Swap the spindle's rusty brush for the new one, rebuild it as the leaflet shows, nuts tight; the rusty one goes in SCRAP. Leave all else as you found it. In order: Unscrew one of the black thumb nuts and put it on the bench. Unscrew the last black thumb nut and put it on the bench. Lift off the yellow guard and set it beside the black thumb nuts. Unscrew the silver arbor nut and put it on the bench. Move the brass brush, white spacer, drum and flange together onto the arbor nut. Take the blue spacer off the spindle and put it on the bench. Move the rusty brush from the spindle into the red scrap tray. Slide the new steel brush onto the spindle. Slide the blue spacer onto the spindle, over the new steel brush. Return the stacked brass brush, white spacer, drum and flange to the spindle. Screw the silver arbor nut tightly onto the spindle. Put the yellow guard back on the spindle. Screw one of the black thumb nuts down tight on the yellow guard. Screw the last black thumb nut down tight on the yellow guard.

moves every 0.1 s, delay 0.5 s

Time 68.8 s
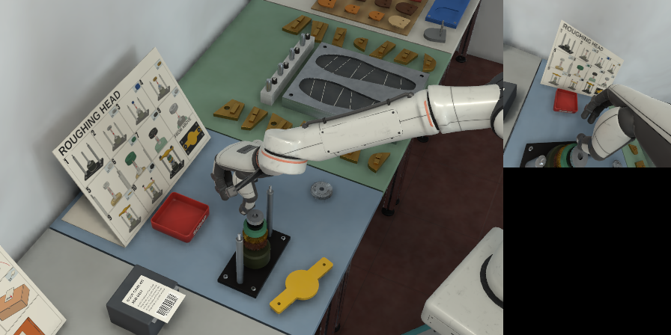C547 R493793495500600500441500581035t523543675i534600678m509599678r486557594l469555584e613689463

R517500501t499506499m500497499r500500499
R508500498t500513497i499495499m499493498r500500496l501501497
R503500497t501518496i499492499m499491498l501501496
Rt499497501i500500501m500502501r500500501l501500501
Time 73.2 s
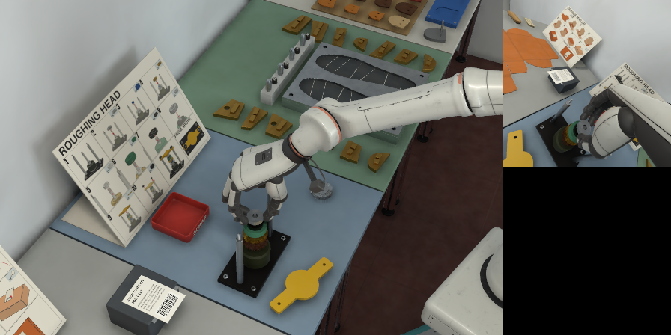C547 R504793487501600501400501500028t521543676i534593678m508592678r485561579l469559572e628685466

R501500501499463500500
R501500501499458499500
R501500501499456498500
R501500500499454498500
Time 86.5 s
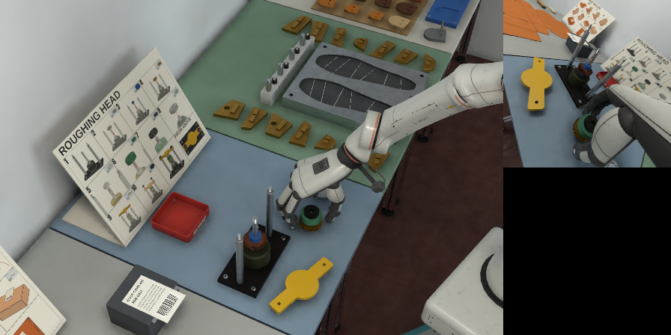C547 R539829513501600499401501489066t521522677i534610678m509610678r486557586l469557577e624688479

R501453500t500512500i500488500m500488500
R501449500t501500500i500499500m500499500
R500447500t501504499i499497499m500498499r500500499l500500499
R500447499t500502500i500497500m500497500r500500501l501500500
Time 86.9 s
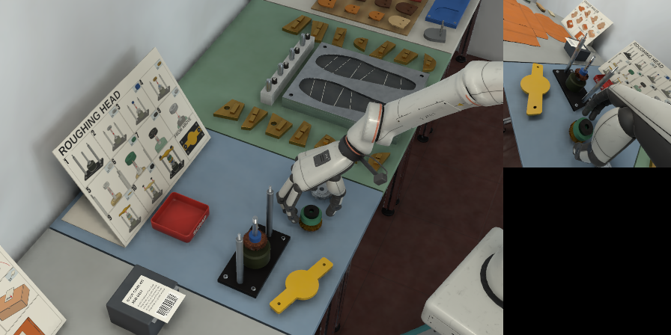C547 R539820513501600499401501489065t521523677i534610678m509610678r486557591l470555584e630685475

R499451498500499499500
R496458497t499503500l500500501
R489468492t500505499i500498499m500498499r500500499l500500499
R481480486t500501500i499500500m500499500r499500500l500499500
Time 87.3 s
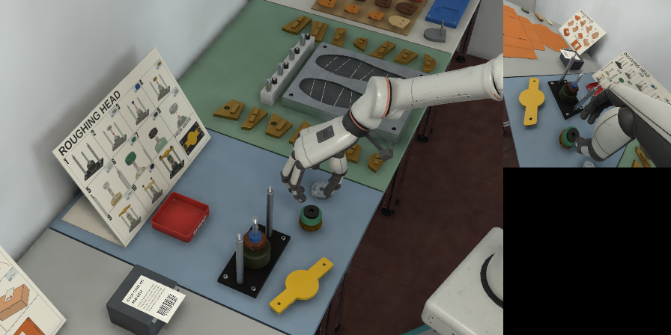C547 R538800513500600500401500489042t521535677i534598678m509598678r486557593l470556585e640683466

R472490479t500502500i500499500m500499500r500500499
R464496473500499500500t501505499i500497500m500497500r500500497l500500498
R458499468t500499500i501500500m500500501r500500501l500501500
R457500467500499501500i500501500m500501500r500500501l500500501
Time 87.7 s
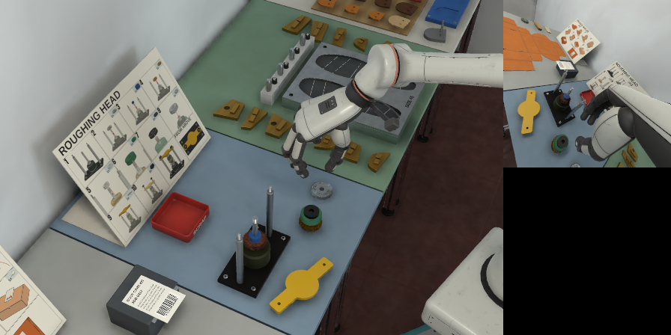C547 R537779512500600500401500489037t521537677i534595678m509595678r486557594l470556585e647682461

R462502471
R468505475m500501500
R476513481
R485523488
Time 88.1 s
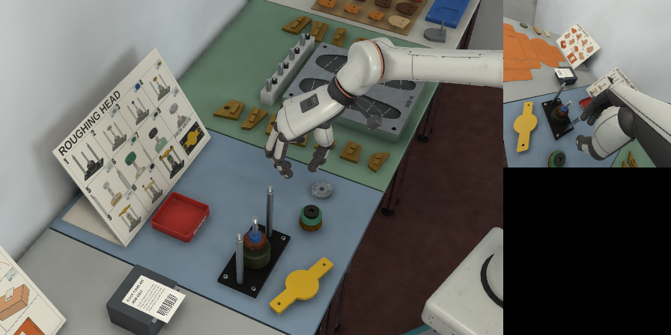C547 R526774503501600500401501488032t521540676i534593678m509594677r486557593l470555584e644682463

R494534495499499502500
R499542499
R501545501
R502543501
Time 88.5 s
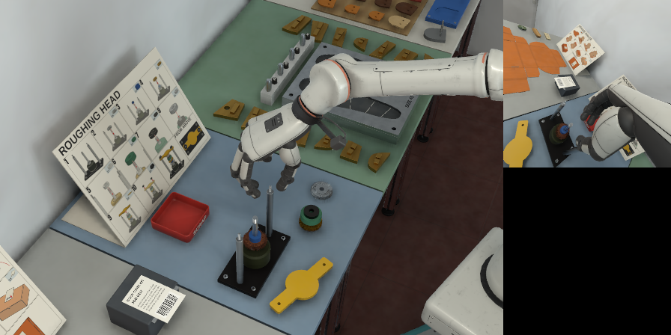C547 R509775490502600501401502487035t521538676i534594678m509595678r486557594l469555585e634684465

R502539501
R503535501
R503525501
R502514501t500501500i500499500m500498500
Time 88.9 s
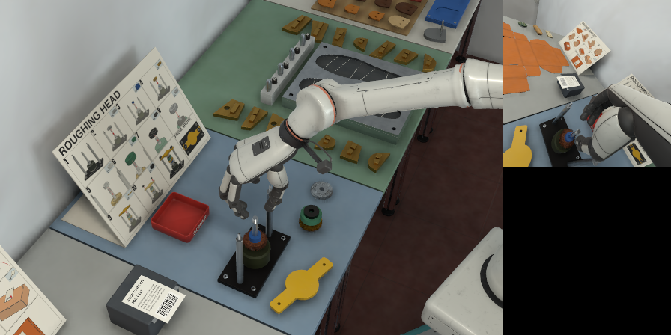C547 R504786487502600500401502486035t521538676i534594678m509595678r486557594l469555585e627685467

R502505500t500506500i500493500m500492500
Rt500511500i500489500m500488500
Rt500511500i500489500m500489500
Rt500508500i500495500m500499500
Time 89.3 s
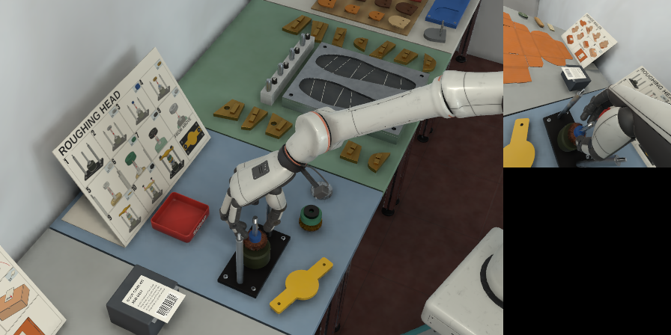C547 R504806487501600500401501486035t521538676i534594678m509595678r486557594l469555585e620688469

Rt500502499i499499499m500498498l501500499
Rt501507497i499497498m500495497r500501497l501501497
Rt501512496i498494498m499491497r500500496l501501496
Ri499493498r500500496l501501496
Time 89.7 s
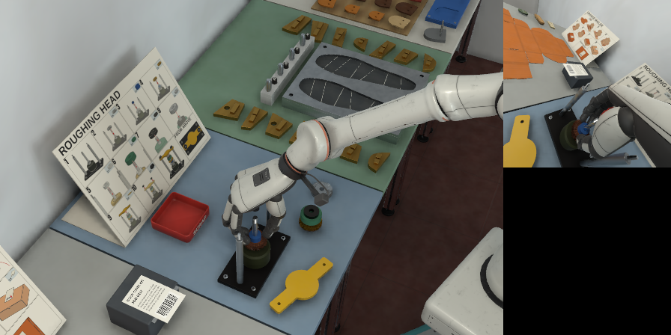C547 R504810487501600500401501486023t521543676i534588678m509588678r486557594l469555585e618688470

Rt501512497i499493498r500500496l501501496
R502496500r500500496
R502490501m500493497r500501496l500501497
R501478500r500501496l500501497
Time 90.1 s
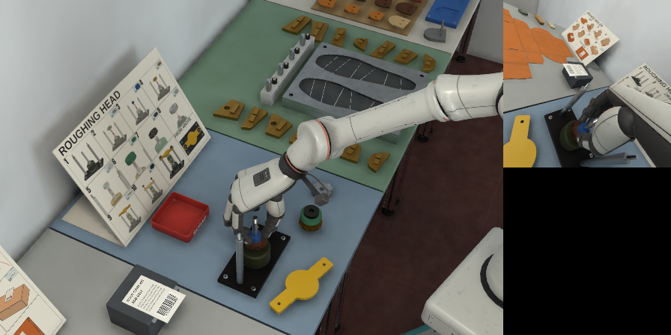C547 R504810487501600500401501486020t521545677i534586678m509587678r486557593l470555584e618688470

R501468500
R502464500r499501496l500501497
R501463500
R501468502500499500500r499501497l500501497
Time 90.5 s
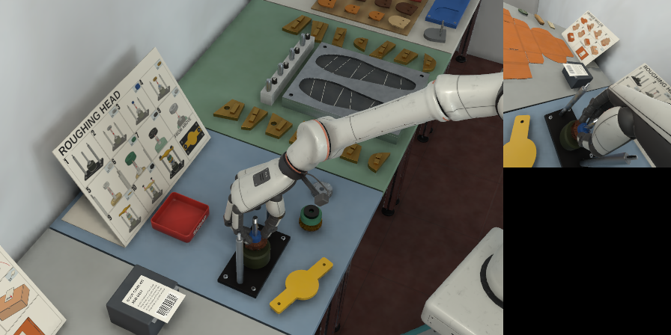C547 R504810487501600500401501486018t521546676i534585678m508586678r486557587l470557579e618688470

R500473505500497500500
R495480516500492500500r500502498
R489485528500488499500
R485492537500486499500
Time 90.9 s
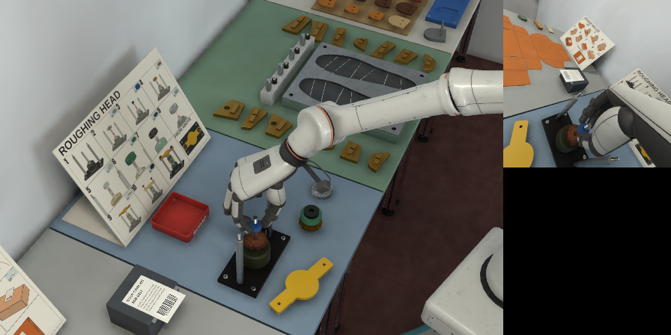C547 R504798487500600500401500486018t522546676i534585678m509586678r486558583l470558575e624686468

R484498541499485500500
R486508537499486500500
R488518533500486500500
R491531525500486501500
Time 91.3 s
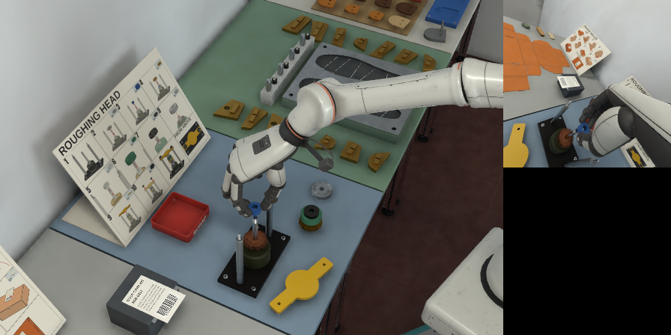C547 R503786490500600501402500481018t522546676i534585678m509585678r486559580l469559573e626686468

R493541521500486501500
R495547514500487501500t499512496r499501499
R497549510500488500500
R499551506500488500500
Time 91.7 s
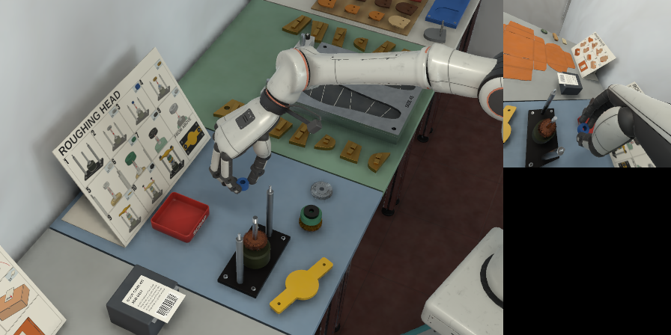C547 R496786506501600500408501460018t522546676i534585678m509585678r486560580l469559572e612692479

R500550504500489501500
R500545503500491501500
R501536502500494501500
R501524500500496501500
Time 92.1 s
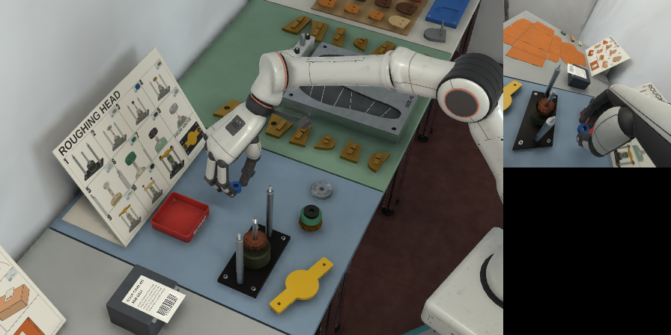C547 R492802515501600500419501441018t522546676i534585678m509585678r486560580l469559572e599703489

R502513500t501511498i499495499m500494498
R501504500t500504499i500498499m500498499
Rt500499500i500501500m500501500l500500501
Rm500501500l500500501
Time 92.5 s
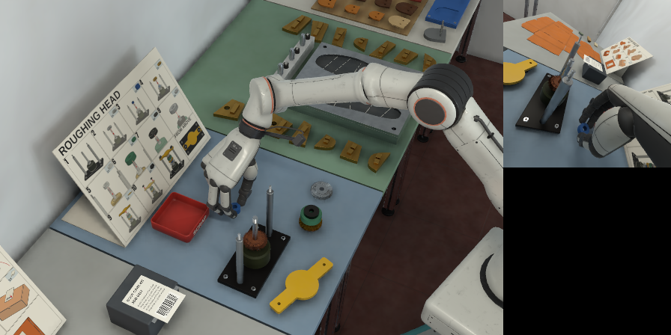C547 R491824517501600500430501428018t521545676i534585678m509585678r485561579l469559572e590715496

Rt500499500i500502500m500502500l501500500
Rt500498500i500503500m500502500l501500500
Rt500496500i500505500m500505500r500500501
Rt500494500i500507500m500507500r500499502l500500504
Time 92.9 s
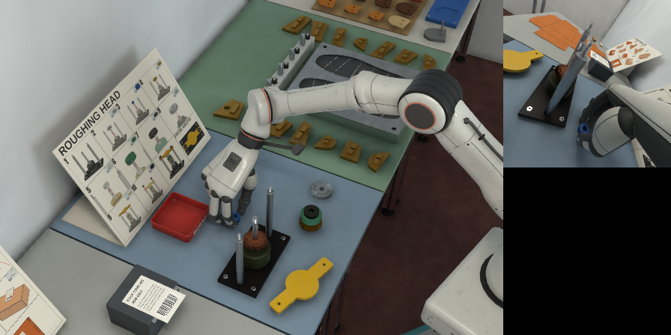C547 R491832517501600500433500426019t521545676i534585678m509586678r485561579l469559572e587719498

Rt500496500r501497509l501497507
Rt501499500r500498506l501498504
Rr501496506l501498506
Rr500498505l501499506
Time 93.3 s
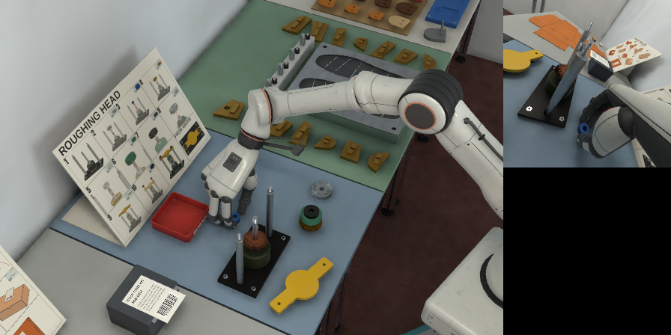C547 R491832517501600500433500426023t521543676i534587678m509588678r485561579l469559573e587719498

R502499501
Rr500500503
Rr500501502
Rr500501502
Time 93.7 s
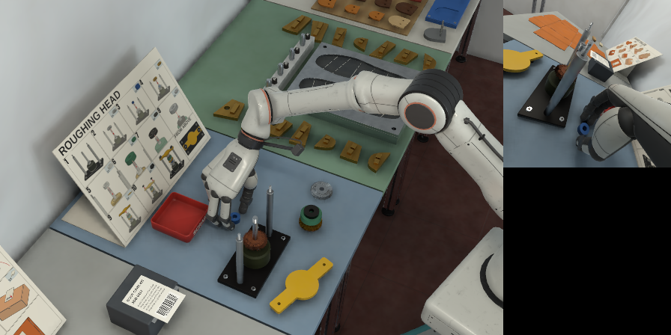C547 R491832517501600500433500426035t521538676i534594678m509595678r486558586l469557578e587719498

hold
R501496500
R501490500
R501480500
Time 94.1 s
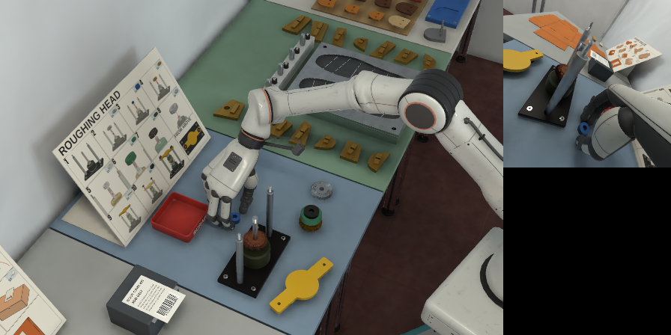C547 R491832517501600500433500426035t521539676i534594678m509595678r486556591l470556584e587718498

R501466499
R502454498500501500500
R502447498
R503444496500502499500
R504444493500503499500
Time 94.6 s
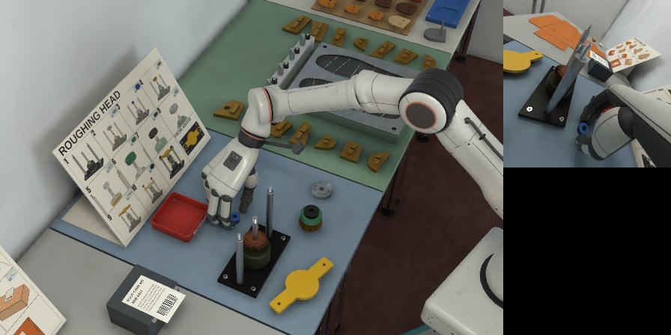C547 R491830517501600500433500426035t521539676i534594678m509595678r486557593l470556584e588718498

R505443490500505500500t500495500i500505500m500504499
R507447485500507500500t500489500i500510500m500510499
R510455479499509499500t500485500i500515500m500514500
R512467473499512499500
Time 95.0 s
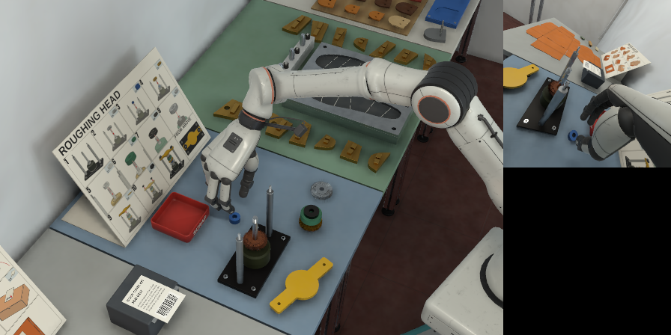C547 R491812517500600500432500427035t521539676i534594678m509595678r486557593l470556584e593711494

R515480467500516500500
R518494460500519500500m500502500
R519504459500521500500
R516514465500520500500
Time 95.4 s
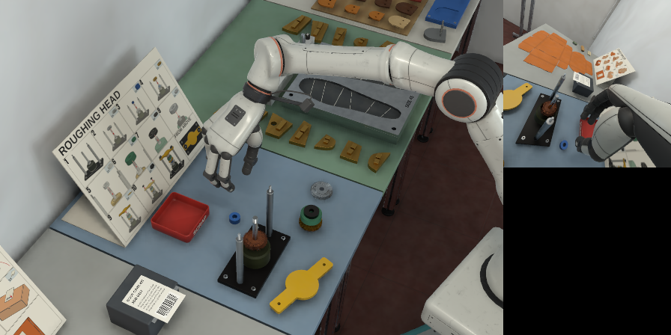C547 R493789513500600501427500432044t521534676i534599678m509599678r486557593l470556584e601701488

R511523476500516500500
R507533487500511500500
R503538496500506500500
R502541499
